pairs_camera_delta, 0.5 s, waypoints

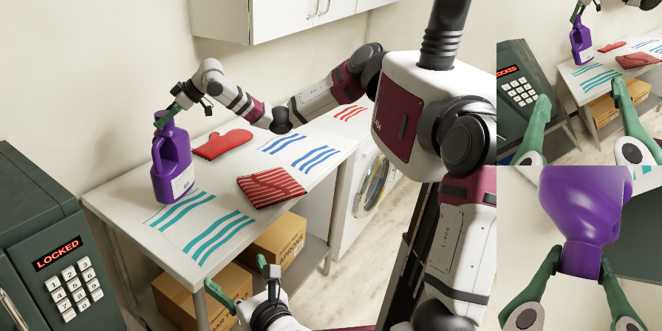R -258 -139 1006, -75 56 36, 0 54 -84, 55. L -24 214 659, -47 -31 83, 88 -28 39, 100. Camera 727, -2 -84 -54

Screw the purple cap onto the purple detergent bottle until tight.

R: position x=-18 y=-42 z=+52 rotation rx=+0.7 ry=+16.6 rz=+11.1 grip=-13 | L: position x=+3 y=-1 z=-2 rotation rx=+0.1 ry=-0.1 rz=+0.2
